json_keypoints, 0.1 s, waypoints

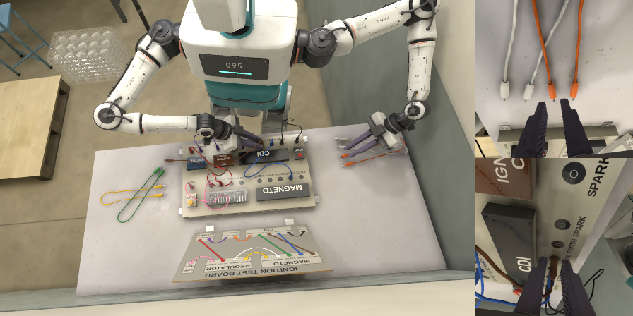R 234 80 55, -16 66 -73, -97 -23 0, 21. L 221 434 47, 29 -55 -79, 89 46 0, 21. Base. Camera 666 150 1017, -34 -14 -93, -16 98 -9
{"right": {"points": [253.3, 0.8, 142.9, 254.6, 84.8, 54.7, 214.3, 75.2, 54.7]}, "left": {"points": [186.8, 499.5, 141.1, 239.6, 443.7, 46.6, 203.1, 424.6, 46.5]}, "base": [0.0, 0.0, 0.000]}

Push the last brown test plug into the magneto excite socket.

{"right": {"points": [255.9, -10.5, 172.6, 257.4, 72.8, 83.8, 217.1, 63.1, 83.7]}, "left": {"points": [186.9, 499.8, 141.5, 239.7, 444.0, 47.1, 203.2, 424.9, 46.9]}, "base": [0.1, 0.1, 0.000]}
